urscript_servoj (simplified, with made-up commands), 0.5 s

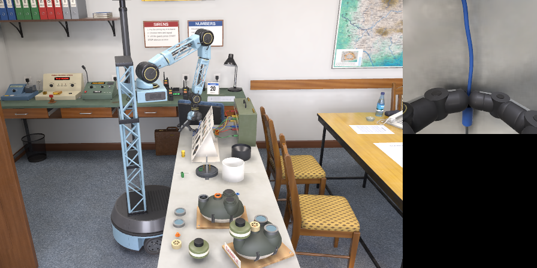R joints -14 60 4 134 10 -13 -148, 415 119 14, -3 1 -100, -90 44 3, 0, tips 0 -14 158, 30 115 165, 0 8 161, -30 116 164. Torso joints 699. Camera -158 -2461 1024, 22 90 -36, 97 -24 -2
servoj([-0.2471, 1.0546, 0.0615, 2.3396, 0.1757, -0.2235, -2.5779])
rq_move(255)
set_thumb([0.000, -0.014, 0.158])
set_index([0.030, 0.115, 0.165])
set_middle([0.000, 0.008, 0.161])
set_ring([-0.030, 0.116, 0.164])
set_torso([0.699])

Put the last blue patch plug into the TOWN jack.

servoj([-0.4223, 0.7890, -0.0234, 2.4246, 0.3764, -0.0994, -2.5491])
rq_move(254)
set_thumb([0.000, -0.010, 0.157])
set_index([0.030, 0.116, 0.164])
set_middle([0.000, 0.003, 0.158])
set_ring([-0.030, 0.120, 0.161])
set_torso([0.700])
